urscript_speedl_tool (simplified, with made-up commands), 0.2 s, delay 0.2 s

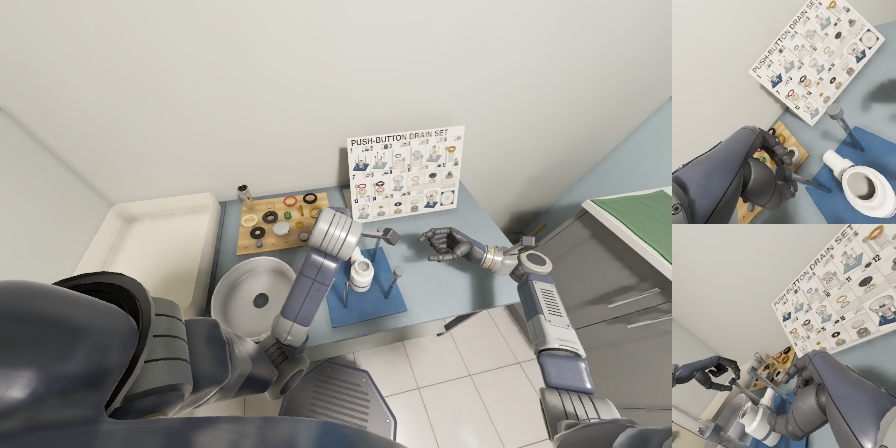R 246 513 323, -97 14 -21, -21 0 98, 28, tips 15 17 124, 15 76 125, 7 44 74, -10 40 66, -22 39 59. L 5 482 333, -7 99 8, -6 8 -100, 22, tips 15 -27 124, 23 -61 124, 6 -67 125, -10 -43 57, -22 -41 51. Base. Head 13 52. Camera 664, 0 79 62, 100 0 0

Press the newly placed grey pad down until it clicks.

right: speedl(in_tool([0.000, 0.000, 0.000, 0.00, 0.00, 0.00]), a=5)
right: rq_move(182)
right: set_thumb([0.000, 0.000, 0.000])
right: set_index([0.000, 0.000, 0.000])
right: set_middle([0.000, 0.000, 0.000])
right: set_ring([0.000, 0.000, 0.000])
right: set_little([0.000, 0.000, 0.000])
left: speedl(in_tool([-0.001, 0.001, -0.008, 0.00, 0.00, 0.00]), a=5)
left: rq_move(176)
left: set_thumb([0.000, 0.000, 0.000])
left: set_index([0.000, 0.000, 0.000])
left: set_middle([0.000, 0.000, 0.000])
left: set_ring([0.000, -0.004, 0.001])
left: set_little([-0.005, -0.004, 0.000])
set_base([0.000, 0.000, 0.00])
set_head([0.00, 0.00])
